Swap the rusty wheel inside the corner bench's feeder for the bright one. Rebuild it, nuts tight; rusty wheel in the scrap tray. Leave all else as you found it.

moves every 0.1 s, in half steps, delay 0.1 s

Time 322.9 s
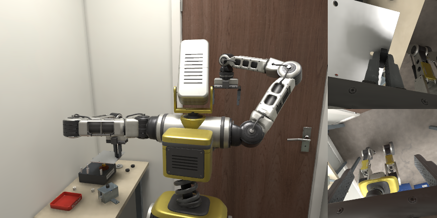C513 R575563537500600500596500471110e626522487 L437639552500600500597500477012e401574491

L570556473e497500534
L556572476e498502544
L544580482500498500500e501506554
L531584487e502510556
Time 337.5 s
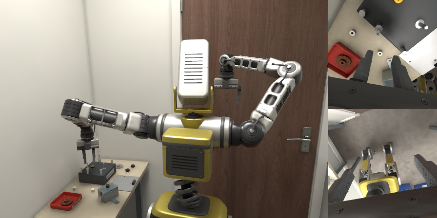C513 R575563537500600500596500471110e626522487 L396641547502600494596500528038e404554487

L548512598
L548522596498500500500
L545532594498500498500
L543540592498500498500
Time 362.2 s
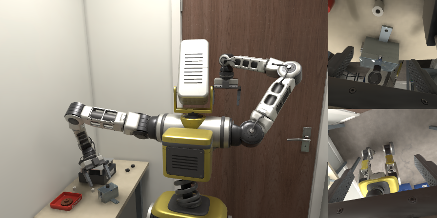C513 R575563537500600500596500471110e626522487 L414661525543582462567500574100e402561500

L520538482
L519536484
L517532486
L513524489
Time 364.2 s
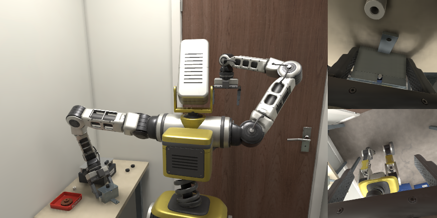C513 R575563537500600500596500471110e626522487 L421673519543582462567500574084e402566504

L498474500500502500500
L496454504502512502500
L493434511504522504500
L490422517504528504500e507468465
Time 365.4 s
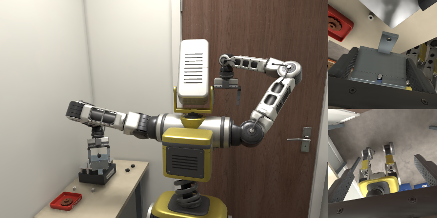C513 R575563537500600500596500471110e626522487 L409638540511586450597503525084e403559501

L462490580494536501500
L462498580494534501500
L465504578494532501500
L472508559494526503500
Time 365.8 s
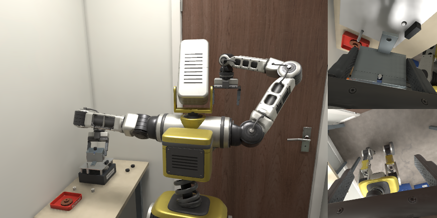C513 R575563537500600500596500471110e626522487 L401637558497584446600503499084e403571516

L480508542494518503500
L485506532494514501500
Re498500500 L487508529496514500500e518520536
L485508532496514500500e518512536
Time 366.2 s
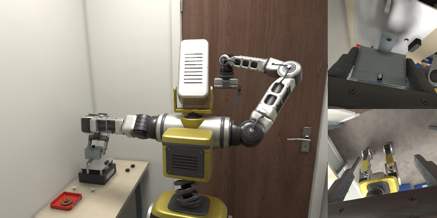C513 R575563537500600500596500471110e626522487 L397639567489582443599503485084e407581526

L483506534496514500500e520508540
L488506525494510501500
L495500513
hold
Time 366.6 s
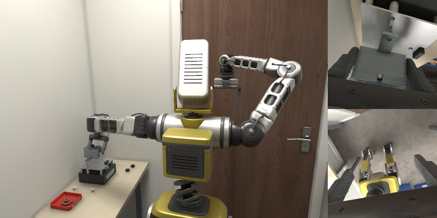C513 R575563537500600500596500471110e626522487 L394640574484580442597503476084e411583534

hold
hold
L500504500
L500508500
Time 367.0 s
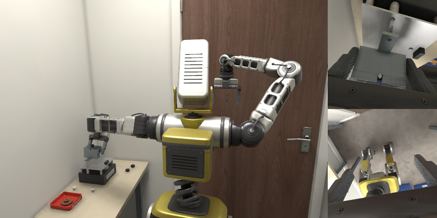C513 R575563537500600500596500471110e626522487 L394640573484580442597503476084e411584535

L502510500
L502510500
L500510500
L500508500
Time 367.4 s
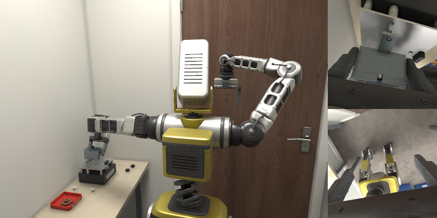C513 R575563537500600500596500471110e626522487 L394643573484580442597503476084e411584535

hold
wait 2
L502500500
hold
L504506502
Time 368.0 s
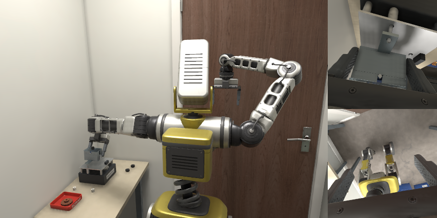C513 R575563537500600500596500471110e626522487 L394644573483580442597503476084e412584535

L504510502500500500500
L502514502
L502514500
L500512500502500496500
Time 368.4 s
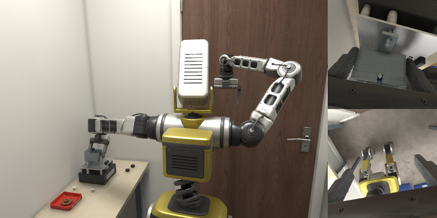C513 R575563537500600500596500471110e626522487 L394646573483580442597503476084e412585535

L500510498503500492500
L498506498503498494500
hold
L500502500
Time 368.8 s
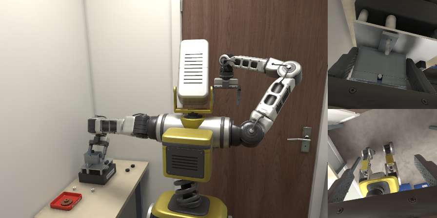C513 R575563537500600500596500471110e626522487 L394649573487582444597499476084e412585535

L500502500
hold
L500500500
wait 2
L500502500500502500516
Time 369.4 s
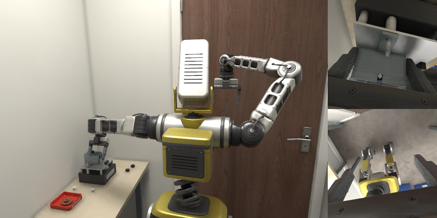C513 R575563537500600500596500471110e626522487 L394649573487582444597500476084e412586535

hold
hold
hold
L502496502
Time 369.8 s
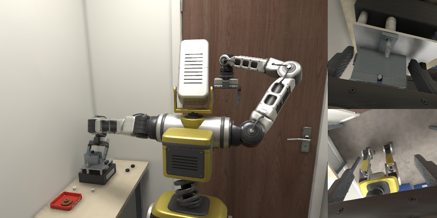C513 R575563537500600500596500471110e626522487 L394650573486582444597500475100e412586535

L503490506
L503484512
L504476516
L504472520
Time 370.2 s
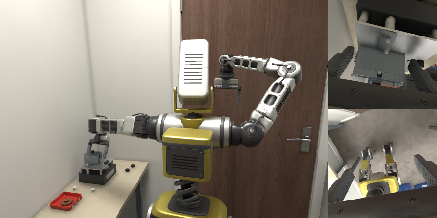C513 R575563537500600500596500471110e626522487 L394647575486582444597500475100e412586536

L504470522
L503462514504498500500
L500446502514500499500
L493432489522500496500
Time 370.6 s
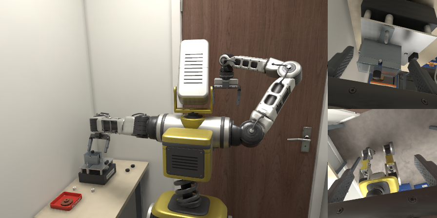C513 R575563537500600500596500471110e626522487 L395637579487585448597500476100e412583536

L487424473527500493500
L478438456529500491460
L468468437529500491460
L464504425529500493460
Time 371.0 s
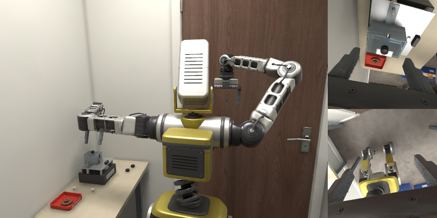C513 R575563537500600500596500471110e626522487 L391625571491593465597500475064e405576522

L464536425529500493471e484464379
L467554431529500491500e495478390
L470564439529500491500e502488403
L472570442525500493500e508494417
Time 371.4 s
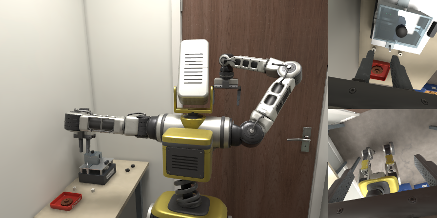C513 R575563537500600500596500471110e626522487 L383635554497599490597500475031e401568490

L472574444520500496500e508506437
L475578448512500497500
L475580450506500497500
L477578452
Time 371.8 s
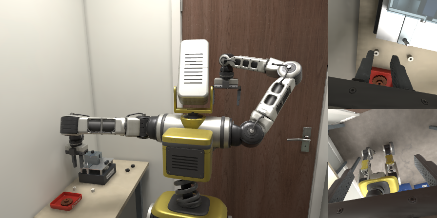C513 R575563537500600500596500471110e626522487 L378650544500600500597500475031e402569481

L480576458
L485564469e498518502
L490548483e498522502
L495528492e498514504
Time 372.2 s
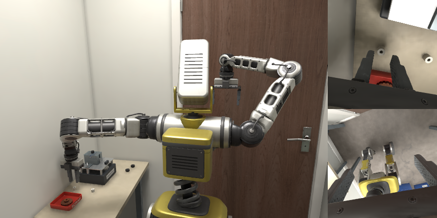C513 R575563537500600500596500471110e626522487 L374666535500600500597500476031e402572481

L500510496
hold
hold
hold
L498520500
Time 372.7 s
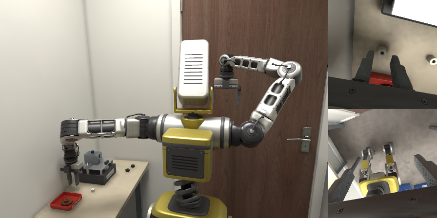C513 R575563537500600500596500471110e626522487 L374668535500600500597500476031e402574481

L500536500
L500534502
L500522502
L500510500
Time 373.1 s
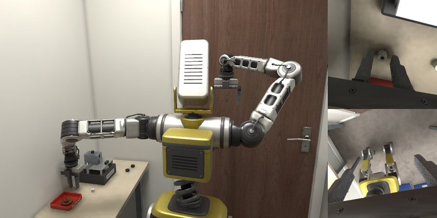C513 R575563537500600500596500471110e626522487 L374674535500600500597500476031e401576484

hold
hold
L500500500500500500469
hold
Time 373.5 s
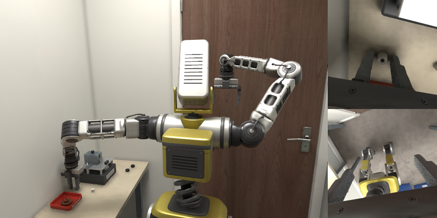C513 R575563537500600500596500471110e626522487 L374675535500600500597500476031e401576484

hold
hold
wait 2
L500488500
L500474502
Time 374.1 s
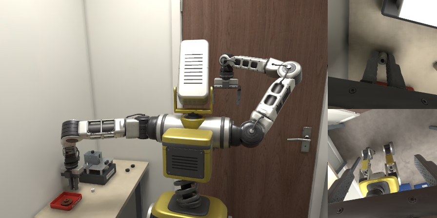C513 R575563537500600500596500471110e626522487 L374675535500600500597500476016e401576484

L505454512
L510438523e504482483
L517422534e503482490
L520412542e502480498
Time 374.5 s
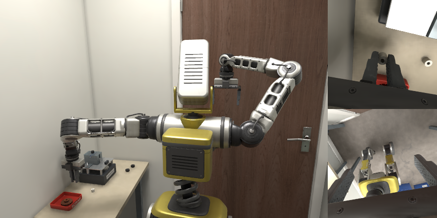C513 R575563537500600500596500471110e626522487 L376661540500600500597500476016e402572481

L523412548e501482506
L523414552e498488516
L526418560e496492524
L531424565e495496533
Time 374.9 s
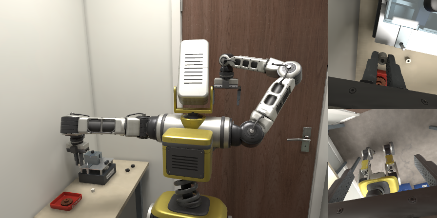C513 R575563537500600500596500471110e626522487 L380644549500600500597500476016e402569482

L533434571e494500545
L536444579e494506561
L539466587e495516575
L541490590
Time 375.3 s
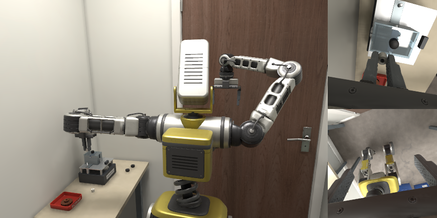C513 R575563537500600500596500471110e626522487 L389630568500600500597500475016e401570497

L536520581
L531544565
L520546544
L511536527
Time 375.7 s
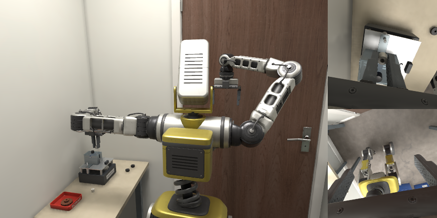C513 R575563537500600500596500471110e626522487 L396637583500600500597500475016e402573511

L503520512
hold
hold
hold
L500508500
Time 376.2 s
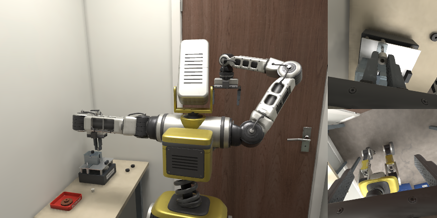C513 R575563537500600500596500471110e626522487 L396639584500600500597500476016e402574513

L502516500
L502518500
L500518500
L498516500
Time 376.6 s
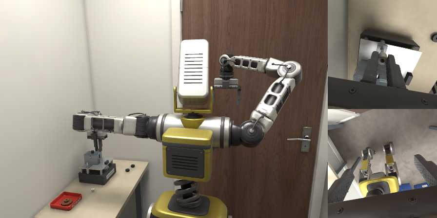C513 R575563537500600500596500471110e626522487 L397642584500600500597500475016e402574513

L500514500
L500508500
hold
hold
